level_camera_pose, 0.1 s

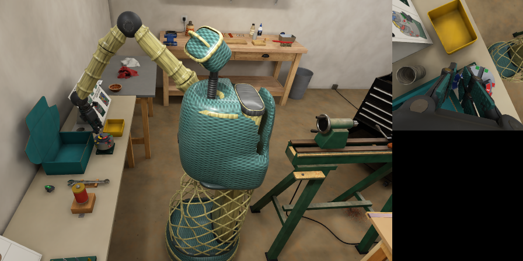R -547 913 1191, 17 96 22, 80 0 -60, 16. Base. Camera 1054, 4 61 80, 100 -6 0
R363728548517596522580500440016 B500500500

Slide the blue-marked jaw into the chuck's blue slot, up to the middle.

R363729548517596522580500440000
